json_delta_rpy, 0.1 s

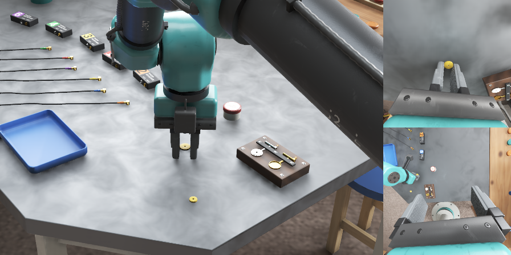R 587 -238 312, 46 7 -88, 5 -100 -6, 94. L 680 17 12, -1 1 -100, -65 -76 0, 17. Camera 42 556 614, 63 -54 -56, -64 -77 2

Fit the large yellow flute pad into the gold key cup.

{"left": {"position": {"x": 0.3, "y": 0.3, "z": -0.1}, "grip": 0.15}}
